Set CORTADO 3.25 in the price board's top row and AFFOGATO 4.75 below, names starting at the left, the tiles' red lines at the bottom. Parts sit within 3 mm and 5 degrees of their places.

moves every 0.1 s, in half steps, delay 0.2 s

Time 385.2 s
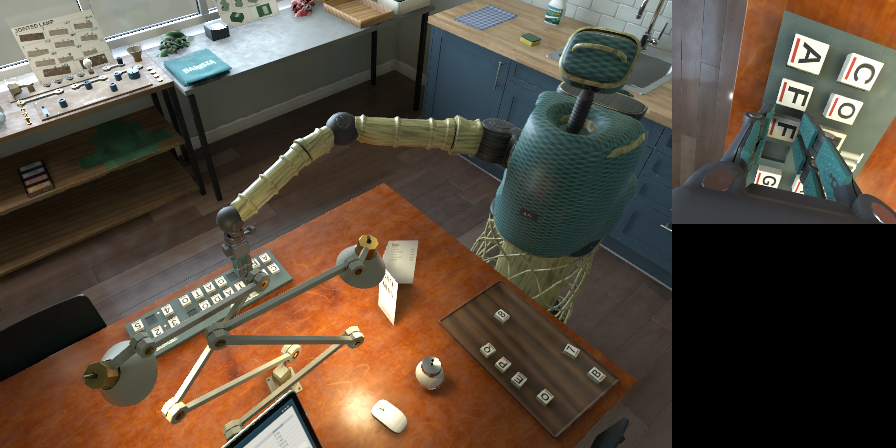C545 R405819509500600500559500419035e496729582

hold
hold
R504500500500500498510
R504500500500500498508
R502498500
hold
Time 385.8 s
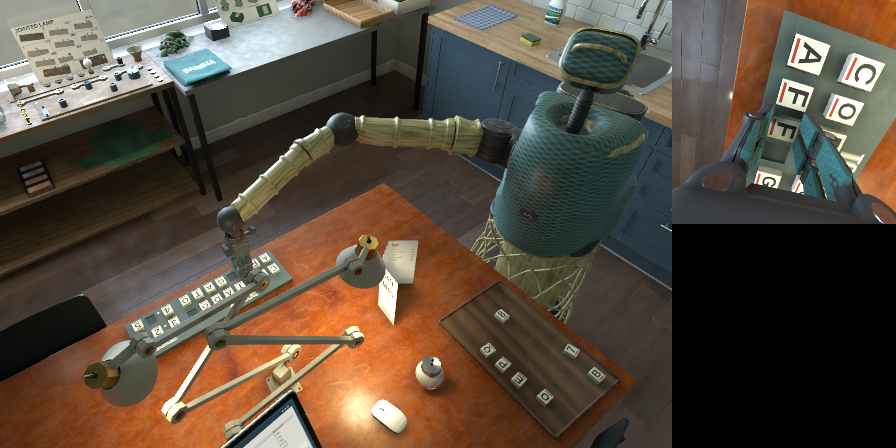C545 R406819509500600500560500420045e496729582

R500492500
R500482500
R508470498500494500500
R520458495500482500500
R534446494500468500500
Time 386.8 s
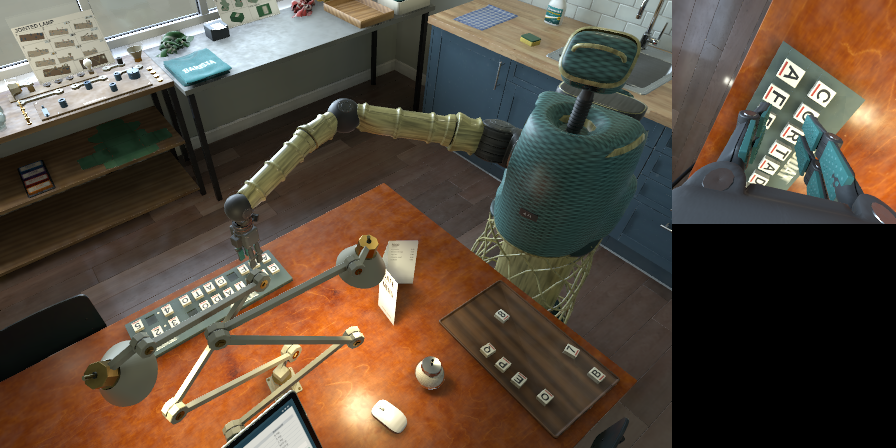C545 R419801507499600500585500447044e498718596

R601434481500448498500e514476545
R601438479500448498500e512482539
R603442479500448498500
R605444477500448498500
R607448477502448496500
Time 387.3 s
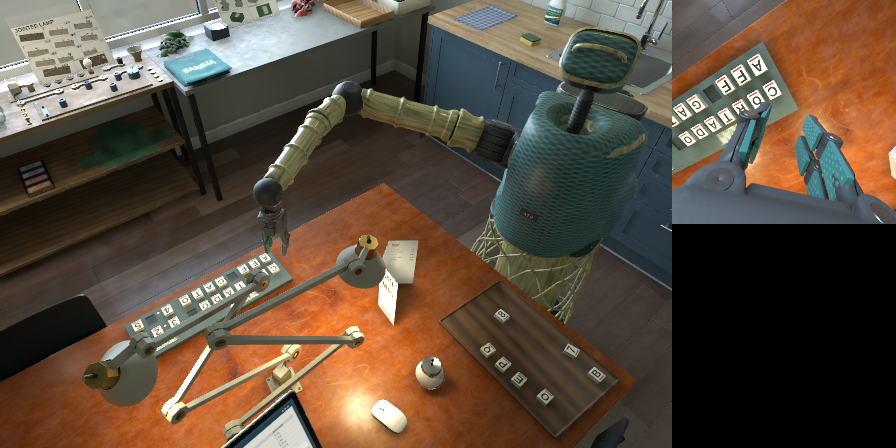C545 R446783502499600499600501494044e502712609

R609450476502448496500e507486512
R610452474500448498500e506490508
R610456474500448498500e504486502
R611458474502448496500e502482494
R612460472502448496500e503478488
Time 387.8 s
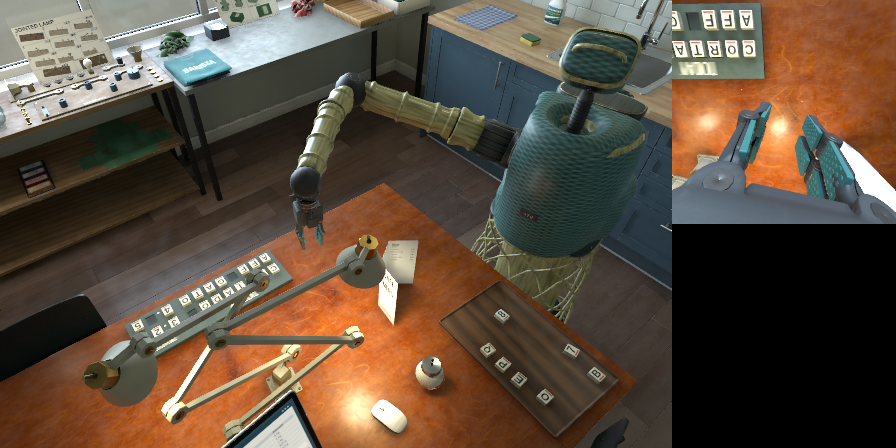C545 R475769496499600499590502543044e504707612

R612464468500448498500e501480480
R612468466500448498500
R614474466500448498500
R614478462500448498500e498476458
R614484458500448498500e497476448
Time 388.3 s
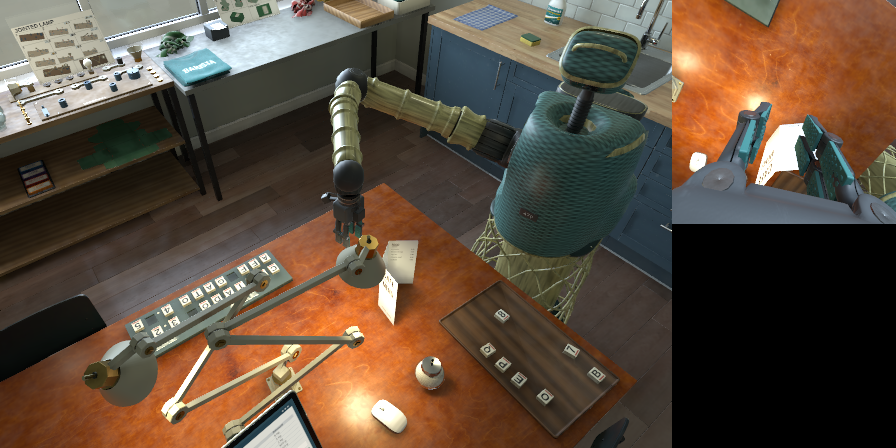C545 R506759488499600500559501581044e505700607

R613492454500448496500e497474438
R611502448500448496500e498476426
R607512443500448498500e498480416
R603522439500448498500e499484406
R597534435500448498500e499492400
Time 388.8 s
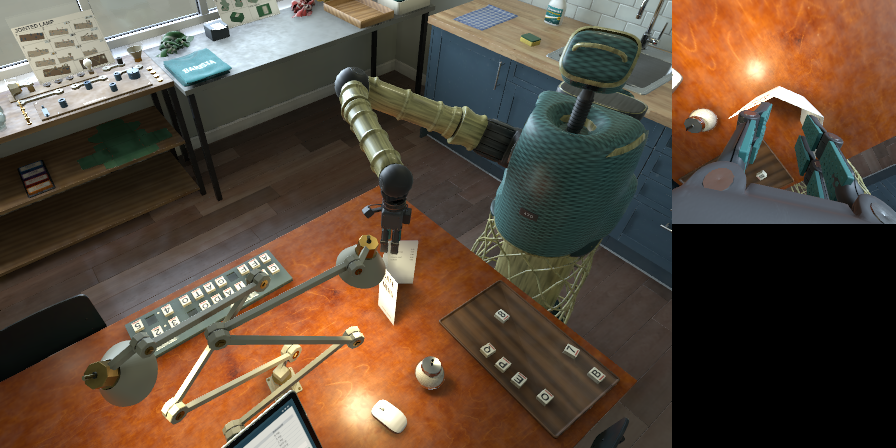C545 R536757476499600500513500599044e504694588

R592542431498448498500e504498392
R588548428498448498500e506506388
R584550426500448498500e508512384
R582554424500448498500e512520384
R580554424498448498500e518524385
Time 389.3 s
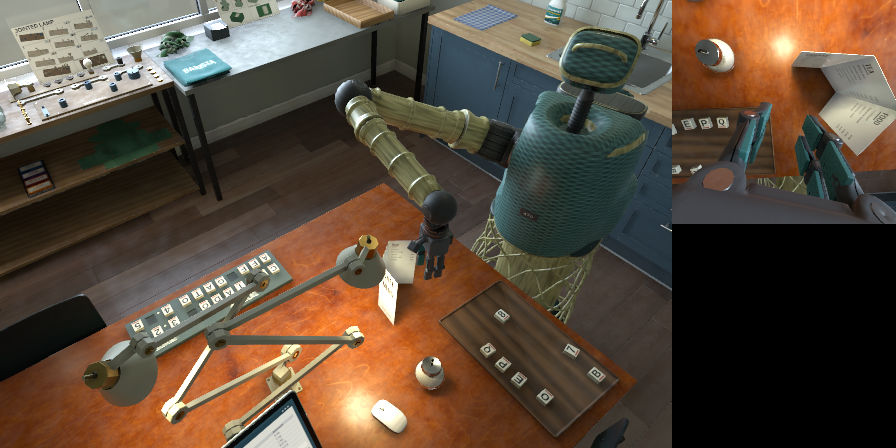C545 R562767458499600500463499593044e506693558

R582552424498448498500e522526387
R584550424498448498500e528528385
R584550424498448498500e534532388
R584548424498448500500e540534390
R586546424498448500500e546538390
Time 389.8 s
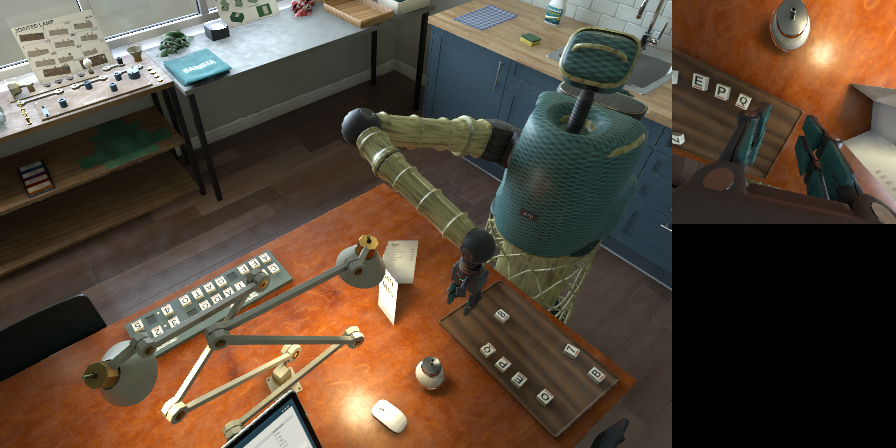C545 R583781437500600501423499564044e513700526

R588544424498448498500e549536396
R586544424498448498500e555536401
R586544426498448500500e559542403
R586546426498448500500e563544407
R586548426498448498500e567544413
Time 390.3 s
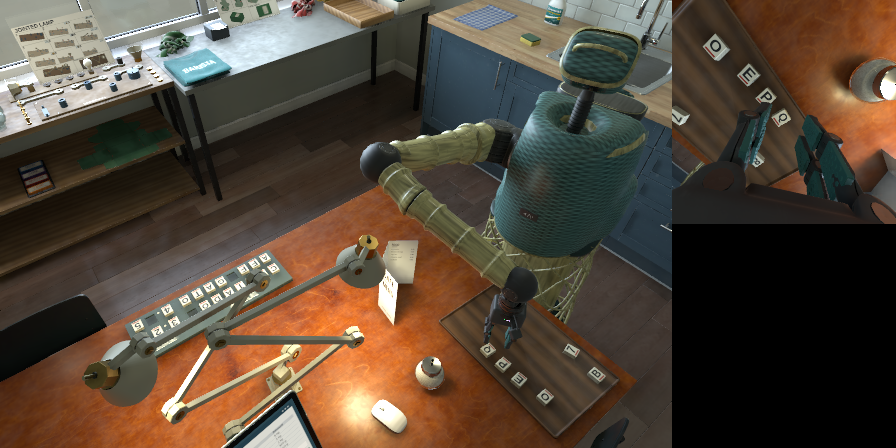C545 R606794416500600501402499519044e528710497

R586552428498448498500e570546418
R579552434498448500500e566550427
R565550443498448500500e557550441
R550544459498450498500e544540458
R533538472498456498500e532532472
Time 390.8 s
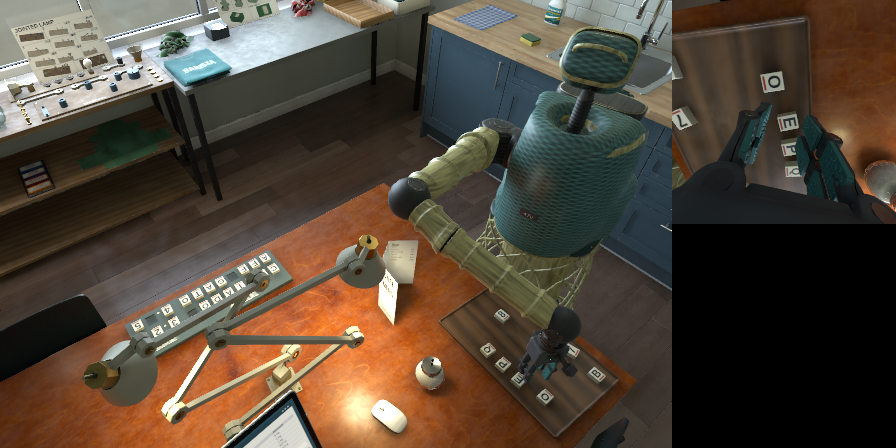C545 R628807398499600501405500470044e546722476

R521530481498466500500e519526483
R509520490498478500500
R504514498498486500500
R500508500
hold
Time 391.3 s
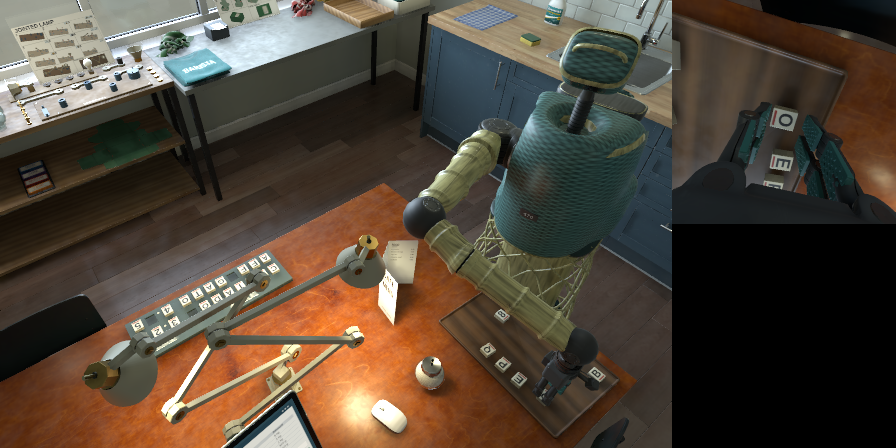C545 R634815392500600500419500441044e551728472

hold
R502500500
hold
hold
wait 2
R498500500
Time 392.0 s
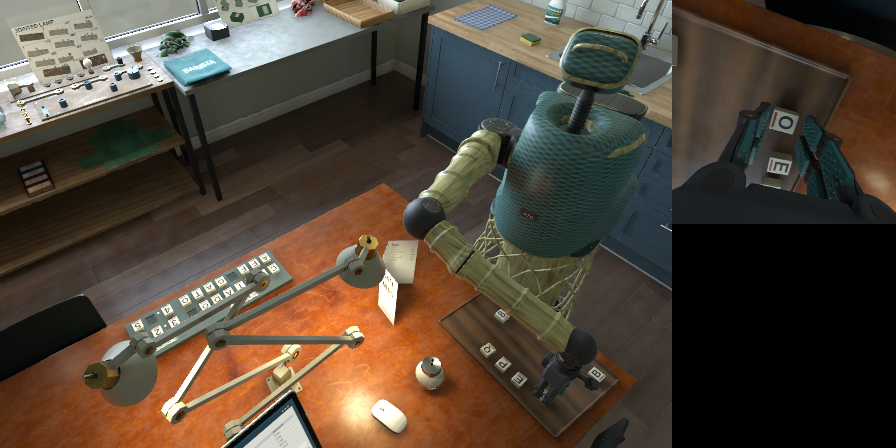C545 R635816392500600500420500440044e551728472

hold
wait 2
R504508500
R504518500
R504520500
R502516500
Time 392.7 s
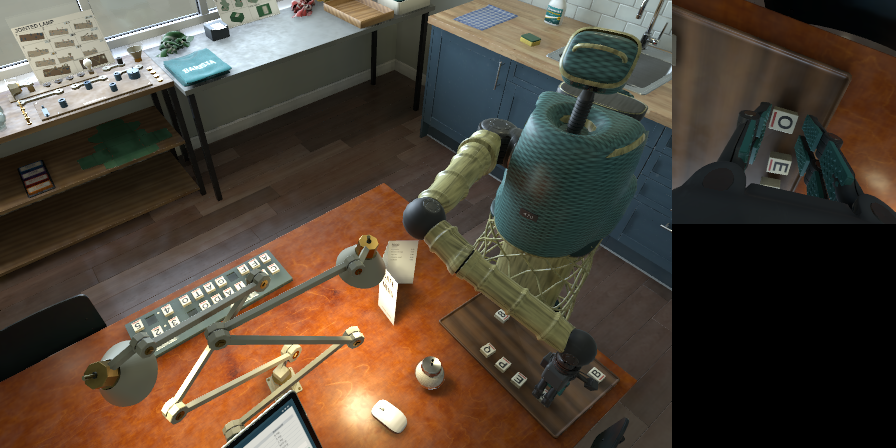C545 R635817392500600500420500440044e551729471

R500510500
R498508500e498512500
hold
hold
hold
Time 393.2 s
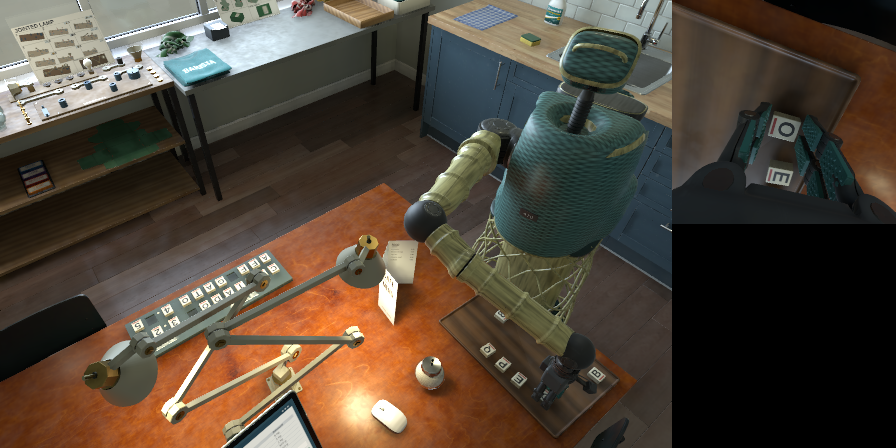C545 R635821392500600500420500440044e551731471

R502498500500500500478
hold
R500500500
hold
R500498500
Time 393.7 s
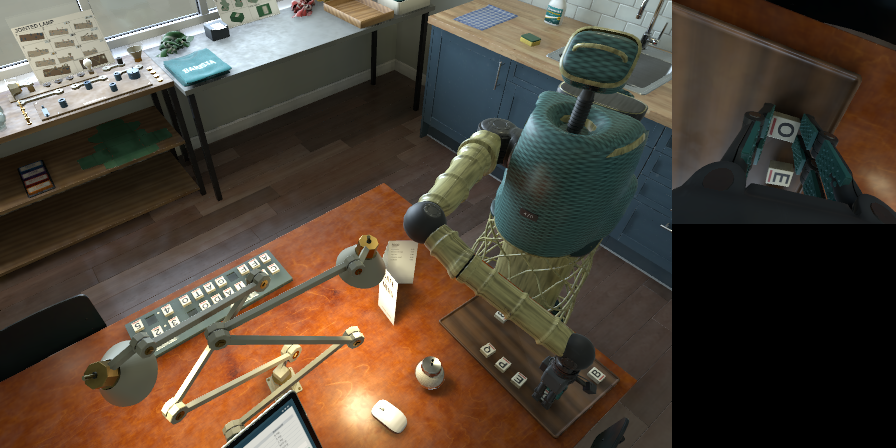C545 R635821392500600500420500440035e551731471

R500490500
R500478502500502500500
R496462506500512500500
R487450511500524500500e483474515
R475438525500536500500
R460434540502548498500
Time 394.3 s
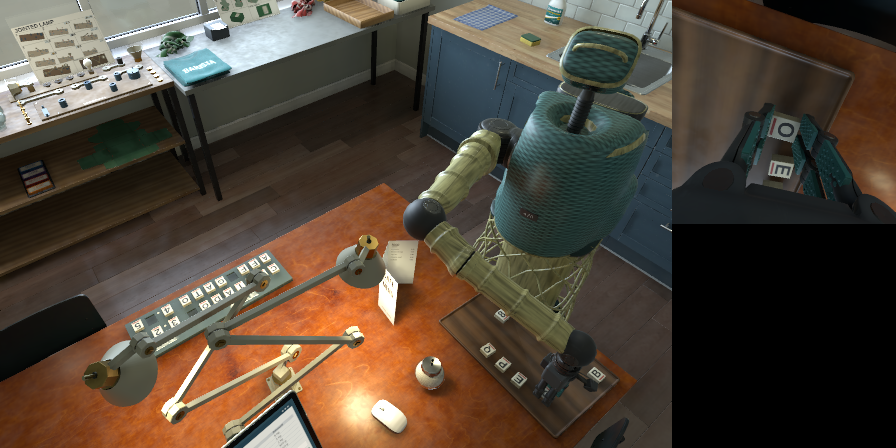C545 R634815392500600499416499445035e549726473

R447426555502552498500e445442557
R437422565502552500500e436442571
R428426570502552500500e438442577
R426432572502552500500e438448583
R424436572502552500500e439452589
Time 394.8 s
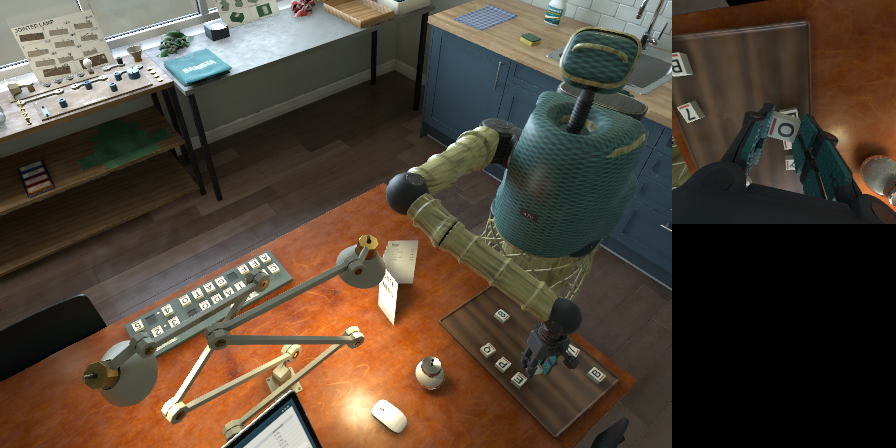C545 R621795406500600499401500488035e534710490

R422440574502552500500e443452595
R420444576502552500500e447456599
R418446576504552500500e451460604
R416448576504552500500e454464608
R414452576502552500500e458468612
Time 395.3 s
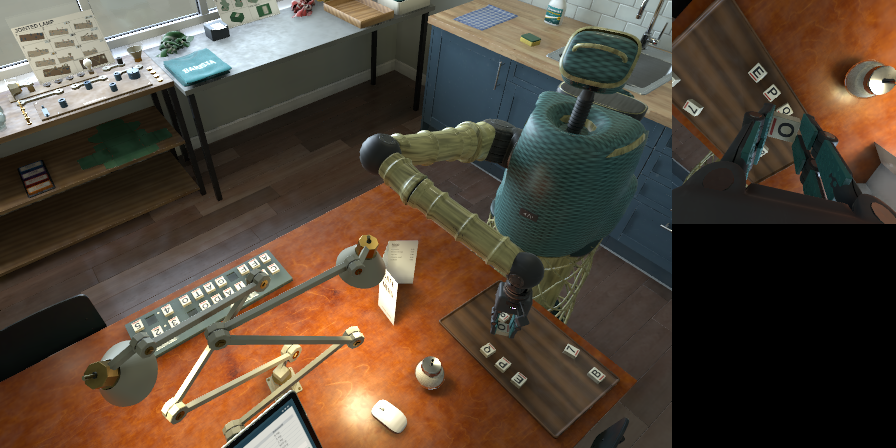C545 R599778427500600499407501537035e518698517

R412456576502552500500e462472616
R410458577502552500500e468478617
R408460575502552502500e472484619
R408464573502552500500e478490617
R406468573502552500500e482498615
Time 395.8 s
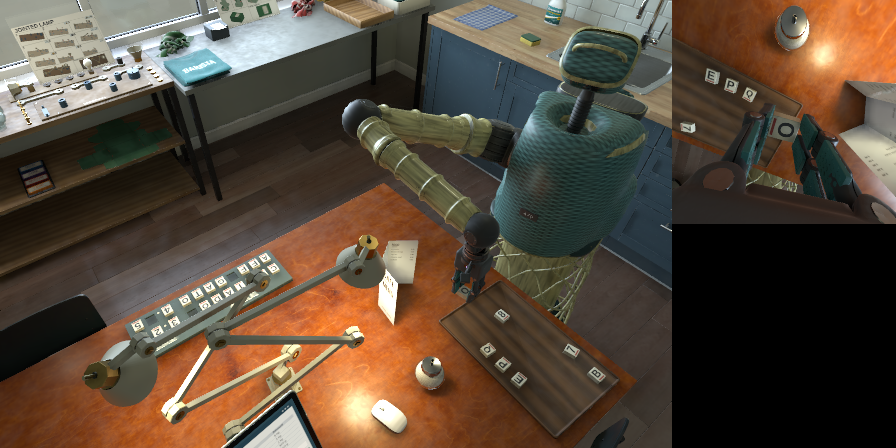C545 R575766448500600499436501577035e508691550

R402470571502552502500e486502615
R400476571502552500500e492506608
R398480567504552500500e493512606
R395486563502552500500e497518598
R391492560502552502500e499522592
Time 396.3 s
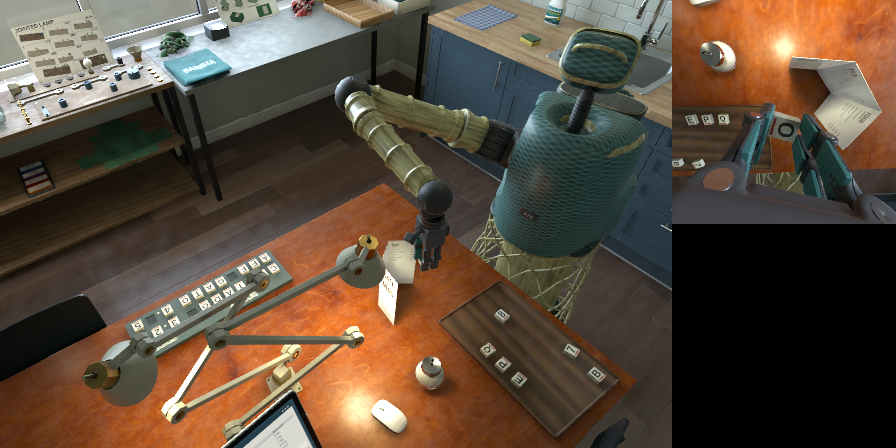C545 R549758468501600499481501598035e504693582

R389498556502552502500e502522580
R387506550502552502500e500528570
R384512544502552502500e501530560
R384518542502552502500e501526550
R384524536502552502500e500526538
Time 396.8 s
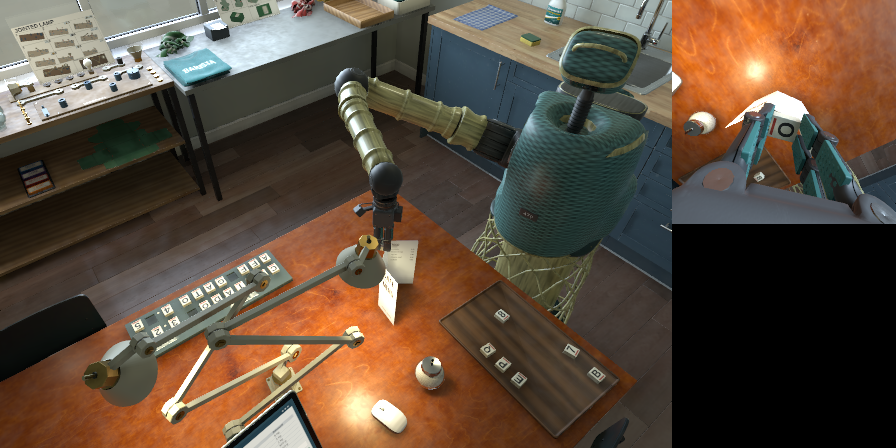C545 R519757483501600499530500595035e504700604

R384530530502552502500
R385536526500552502500
R385540524500552502500
R385542520502552502500e494520500
R385544518502552504500e492520492
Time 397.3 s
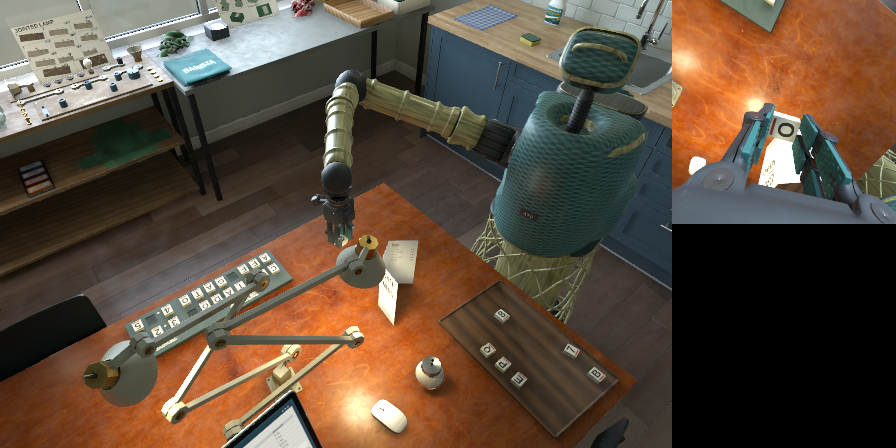C545 R487765492501600499572500569035e504706611

R385548516500552504500e493516486
R385548516500552502500e491516480
R385546514500552502500e489514471
R387548514500552504500e488516465
R389548514502552504500
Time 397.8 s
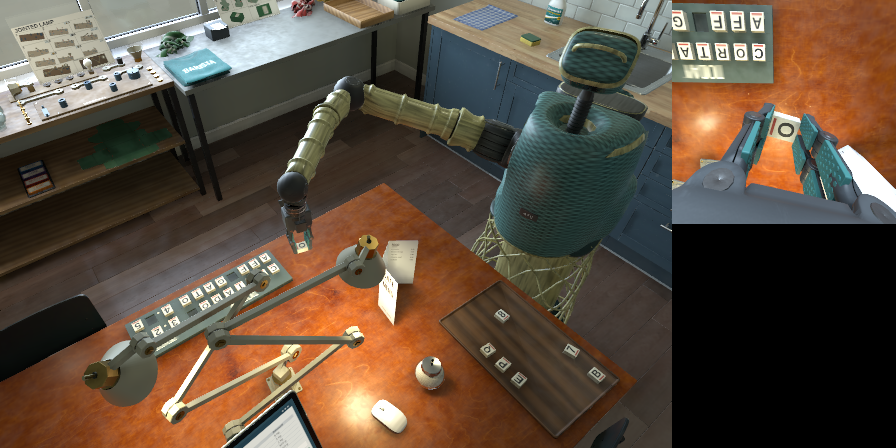C545 R455777497502600500597498526035e501711605

R387550514502552504500
R387552512500552504500
R391554512500552504500e487530441
R393558513500552504500e486540431
R397562511502552504500e488546421
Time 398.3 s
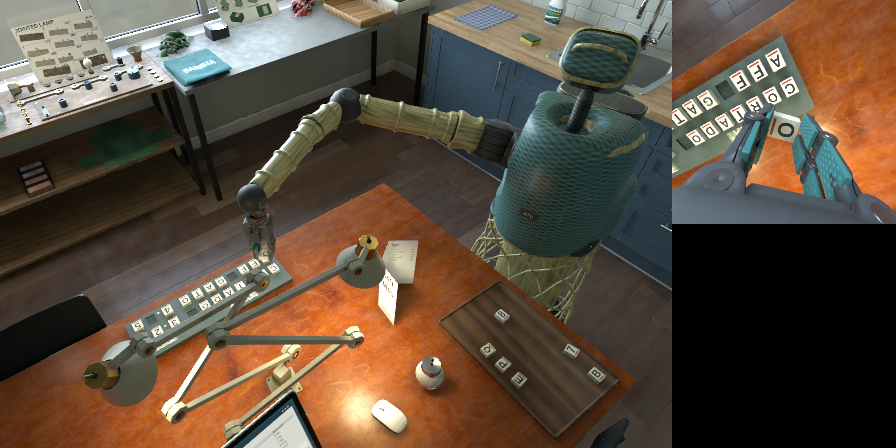C545 R424791500501600500597499476035e498717590

R411562507502552504500
R432556504500552504500
R452548504500546504500
R468540502502540504500
R482532499502530502500
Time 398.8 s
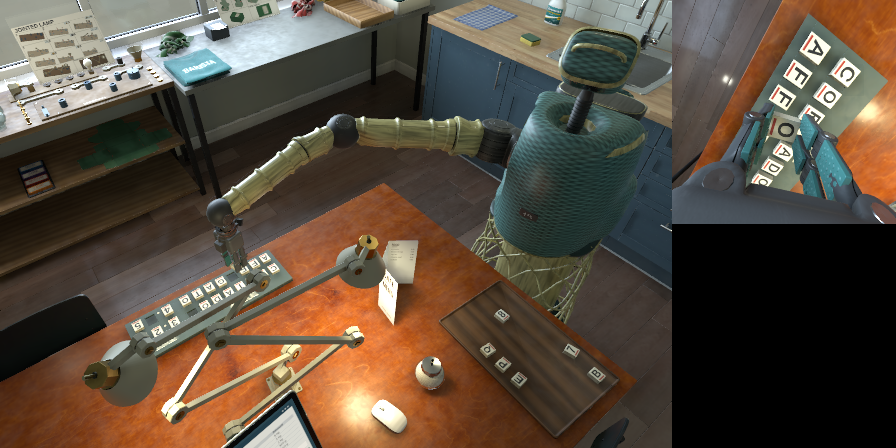C545 R400807502501600499574499433035e496729570

R492522498500518502500
R498512500500510502500
R502504500
R502502500
hold
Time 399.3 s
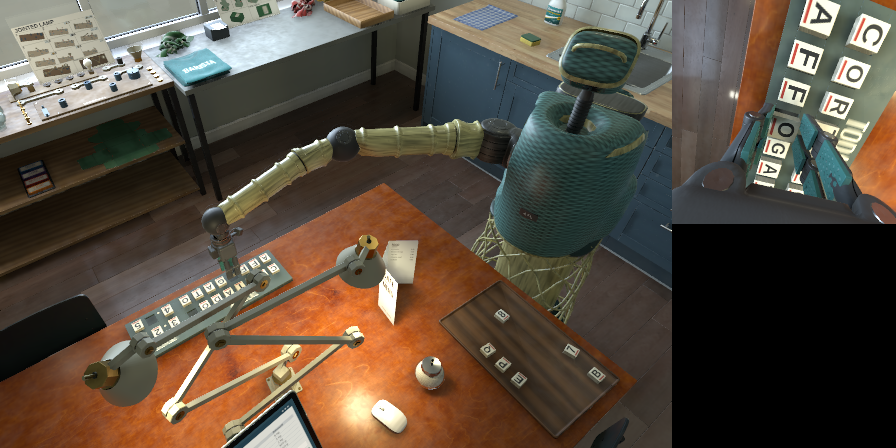C545 R396814502500600500559500419035e496733566

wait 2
R502498498
hold
R504498498
hold
R502496498
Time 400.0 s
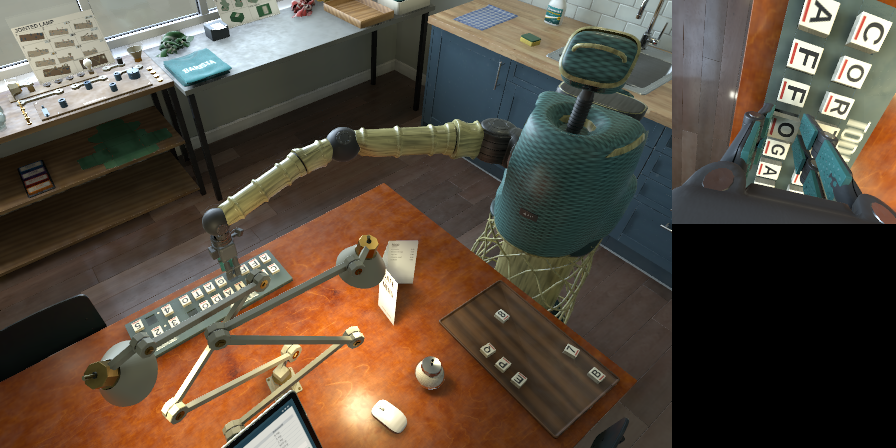C545 R397814502500600500559500419035e496733566

hold
hold
R502506500
R502514500
R502516500
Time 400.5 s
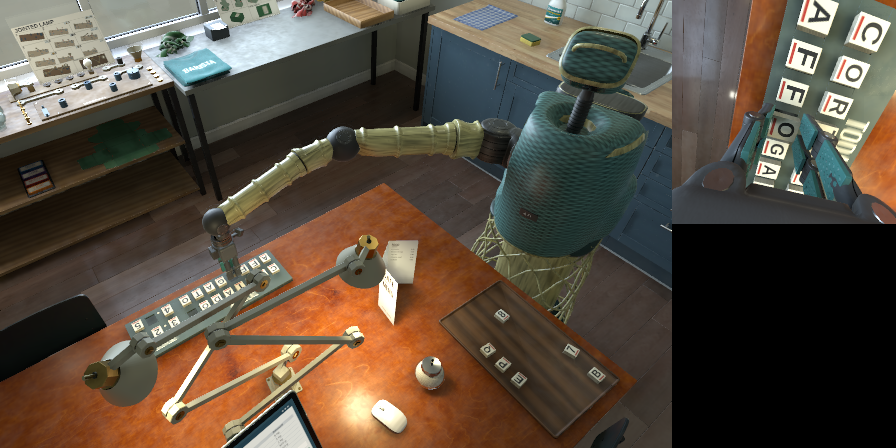C545 R397814502500600500559500419035e496733566

R502514500
R502510500
R502508498
R502510498
hold
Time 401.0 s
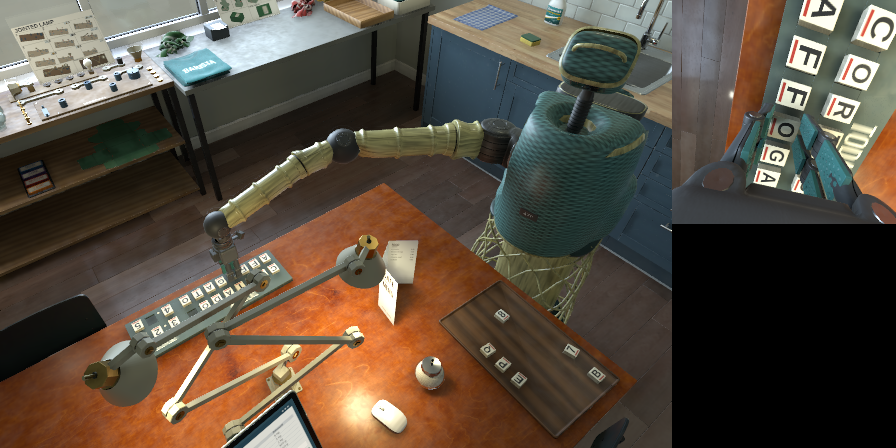C545 R397818502500600500559500419035e496734565

hold
R502506500
R502504502
hold
R502502502
R502504502
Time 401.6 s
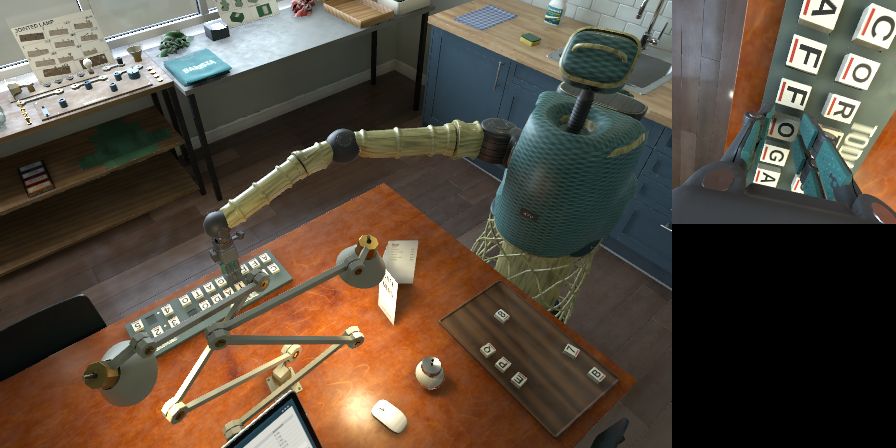C545 R397818502500600500559500419035e496734565

hold
R502506502
R502508502
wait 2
R502506502
R502504502
R502502504
R502502506
R504502506
hold
R504504502
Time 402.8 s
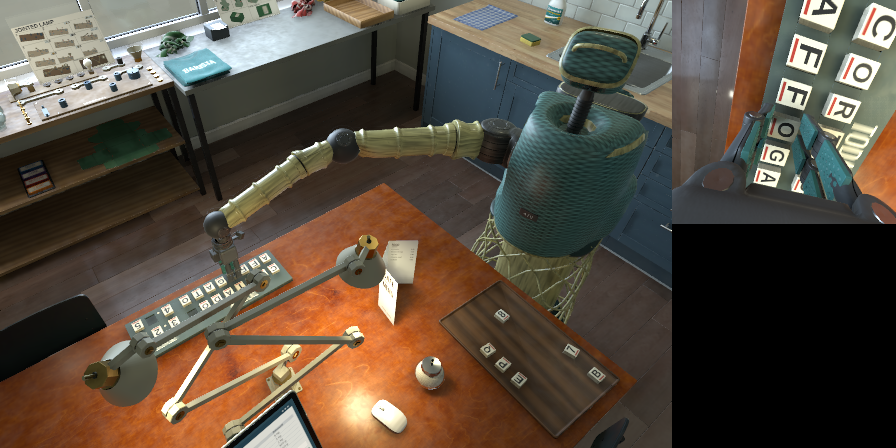C545 R397818502500600499559500419035e496734566

hold
R502504502
hold
R502506504
R504508504
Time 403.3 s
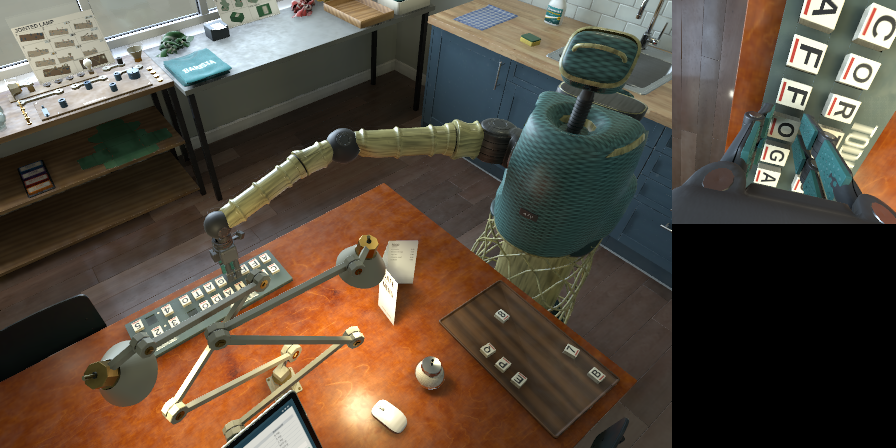C545 R397818502500600499559500419035e496734565

hold
hold
R502500502
R502486500
R504484500
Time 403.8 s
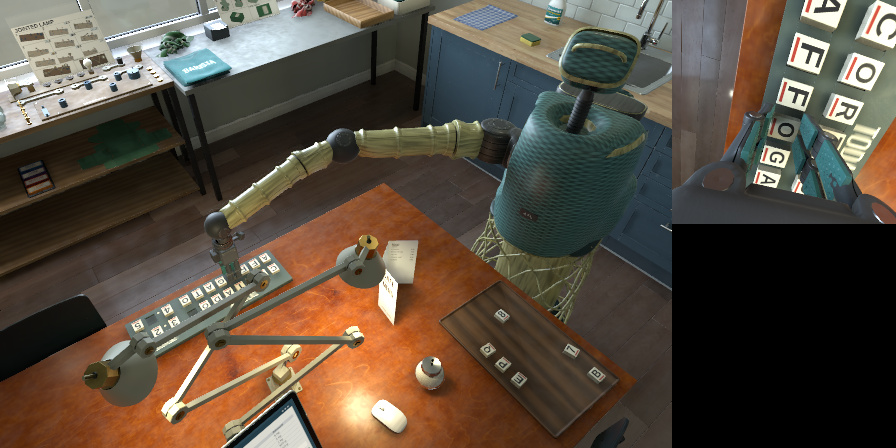C545 R396819502500600499559500420035e496734566

R504488502
R504498502
R502502500
R500504500
R502506500e498510500
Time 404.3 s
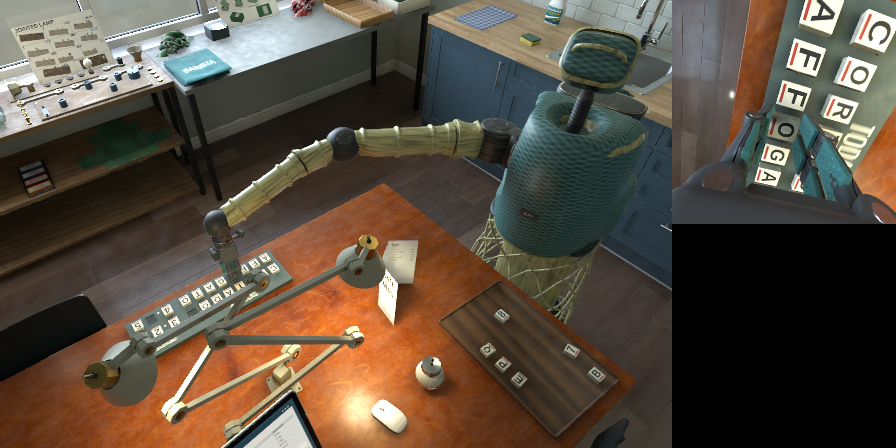C545 R397817503500600500559500419035e496733566

R502508498e500512502
R502510498
hold
hold
R502506498
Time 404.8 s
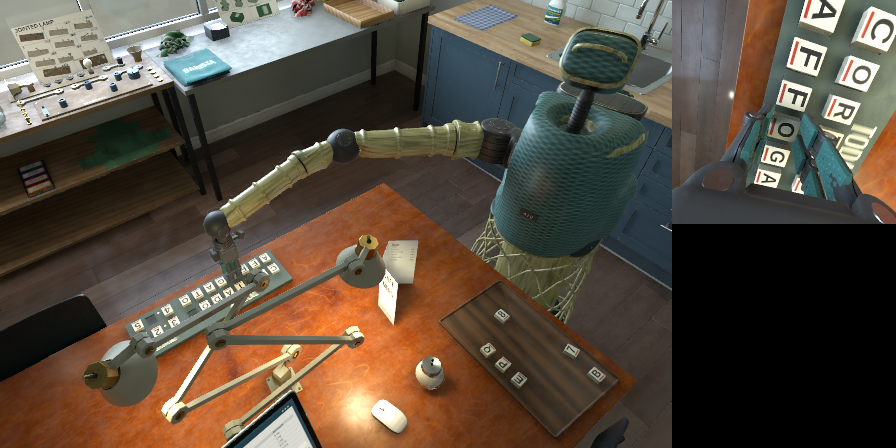C545 R397818503500600500559500419035e496735566

R500504498
R500502496
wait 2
R498504498
R498504500
R500504500
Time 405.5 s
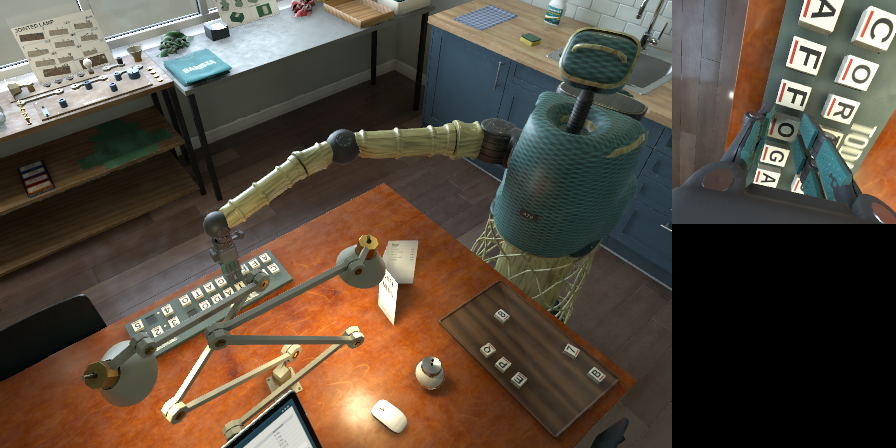C545 R397818502500600500559500419035e496735565

R502504500
hold
R502508498
R500510498
hold
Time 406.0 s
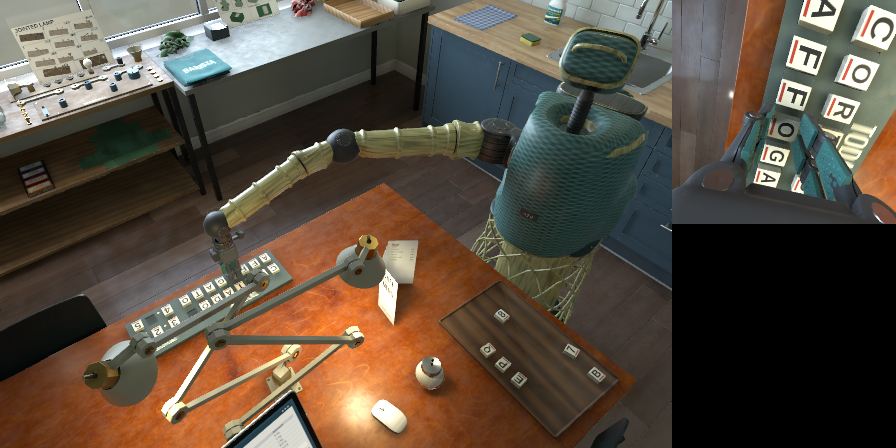C545 R397818502500600500559500419035e496735566

hold
R500506498
R500504500
R500502498
R498502498
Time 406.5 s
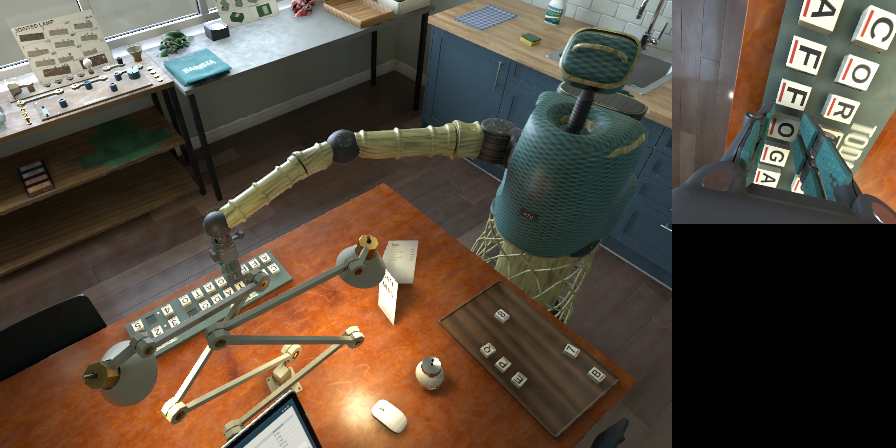C545 R397818502500600500559500419035e496735565

R498502500
R500502502
R504500502
R504498500
R504498498
